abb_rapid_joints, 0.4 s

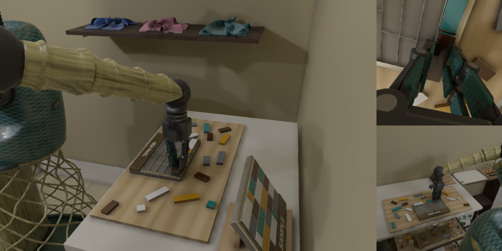R joints 122 39 50 112 -72 -65 -20, 686 -166 63, -1 0 -100, 98 -18 -1, 22. Torso joints 587. Base. Camera 835 -987 617, -12 88 -46, 99 13 -2
MoveAbsJ [122.3,39.3,49.5,112.1,-72.0,-64.9,-20.0], vmax, fine, tool0;
g_MoveTo 22.5;
Set_torso [586.7];
Set_base [0.0,0.0,0.0];

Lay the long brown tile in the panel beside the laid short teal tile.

MoveAbsJ [121.7,39.0,49.1,112.1,-72.6,-64.1,-20.2], vmax, fine, tool0;
g_MoveTo 17.6;
Set_base [0.1,0.0,0.0];
